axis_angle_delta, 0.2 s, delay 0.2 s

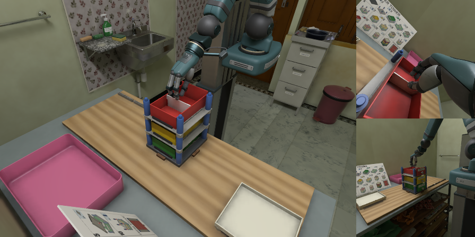R 13 -501 1096, -4 -16 -99, -10 -98 17, 16, tips 15 31 124, 24 62 126, 6 62 125. Base. Camera 391 -991 1486, -48 62 -63, 78 62 2

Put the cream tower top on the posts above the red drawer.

position: 0.3 -0.1 0.7; rotation: 0.43 -0.87 -0.24 1.0; gripper: 1.6; thumb: 0.0 0.0 0.0; index: 0.0 0.0 0.0
